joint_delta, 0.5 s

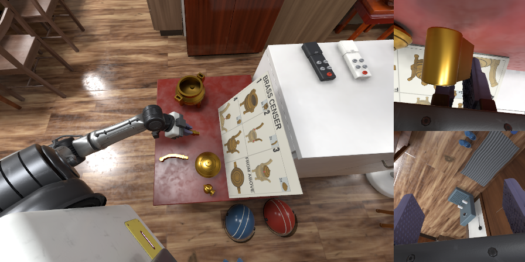R joints 23 122 -13 125 121 -83 23, 304 -457 468, 0 0 -100, 0 -100 0, 94. L joints -16 39 -7 124 49 -58 157, 372 258 73, 48 -47 -75, 71 71 1, 13. Torso joints 418. Base. Head 44 68. Camera 201 39 742, 27 26 -93, 69 -72 0

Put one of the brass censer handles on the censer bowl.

R500500498501499501500500 L809591402538575036544487 T501 B500500500
